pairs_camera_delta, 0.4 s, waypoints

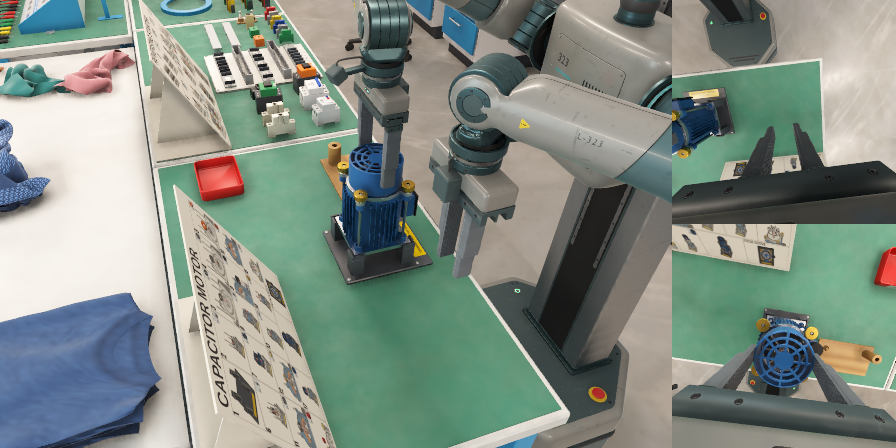R 73 -110 1012, -1 75 66, -33 -62 71, 99. L 167 48 784, -1 75 66, 35 62 -70, 34. Base. Camera 1621, 0 -75 -66

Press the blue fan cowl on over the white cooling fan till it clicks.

R: position x=+1 y=+8 z=+7 grip=-10 | L: position x=+0 y=+0 z=+0 | base forward=+0 left=+0 turn_left=+0.0
